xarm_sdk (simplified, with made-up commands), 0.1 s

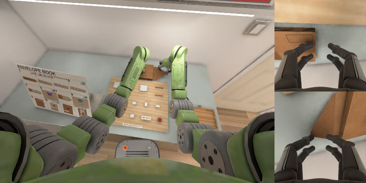R 675 -215 47, 39 8 -92, 27 94 19, 32, tips 18 -24 147, 18 24 147, -18 24 147, -18 -24 146. L 659 2 48, 36 10 -93, 9 99 14, 38, tips 18 28 147, 18 -26 146, -18 -28 146, -18 28 146. Base. Head 0 60. Camera 100 -1 691, 50 0 -87, 0 -100 0
right.set_servo_cartesian([674.8, -214.7, 47.4, 168.2, 20.1, 159.8])
right.set_gripper_position(214)
right.move_thumb(18.3, -23.7, 146.8)
right.move_index(18.4, 24.0, 146.8)
right.move_middle(-18.4, 23.8, 146.8)
right.move_ring(-18.4, -23.6, 146.2)
left.set_servo_cartesian([659.2, 1.7, 48.0, 171.6, 20.2, 172.1])
left.set_gripper_position(259)
left.move_thumb(18.5, 28.0, 146.9)
left.move_index(18.4, -26.3, 145.6)
left.move_middle(-18.4, -27.8, 146.4)
left.move_ring(-18.4, 28.0, 146.4)
base.move(0.0, 0.0, 0.0)
head.move(-0.1, 60.1)

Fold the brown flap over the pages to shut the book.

right.set_servo_cartesian([674.8, -210.6, 53.3, 168.7, 20.2, 160.4])
right.set_gripper_position(213)
right.move_thumb(18.2, -23.6, 146.7)
right.move_index(18.4, 23.5, 146.1)
right.move_middle(-18.4, 24.0, 146.0)
right.move_ring(-18.4, -24.0, 146.3)
left.set_servo_cartesian([658.4, 2.9, 44.2, 171.3, 20.0, 171.9])
left.set_gripper_position(275)
left.move_thumb(18.5, 28.4, 146.9)
left.move_index(18.4, -29.3, 147.6)
left.move_middle(-18.4, -28.2, 146.3)
left.move_ring(-18.4, 28.0, 146.3)
base.move(0.0, 0.1, 0.0)
head.move(0.0, 60.1)
